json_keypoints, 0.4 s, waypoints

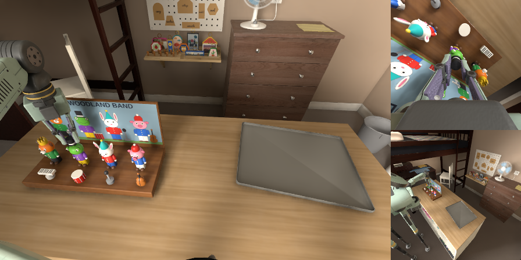R 620 432 949, 0 0 -100, -63 78 0, 20. Base. Head 5 42. Camera 239 7 1351, 74 6 -67, 9 -100 0
{"arm": {"points": [620.0, 432.0, 1068.9, 633.0, 416.4, 948.9, 607.6, 447.8, 948.8]}, "base": [0.0, 0.0, 0.000], "head": [0.086, 0.733]}

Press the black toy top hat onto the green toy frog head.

{"arm": {"points": [620.6, 432.0, 1062.8, 633.4, 419.6, 942.8, 608.1, 444.6, 942.8]}, "base": [0.0, -0.1, 0.000], "head": [0.087, 0.733]}
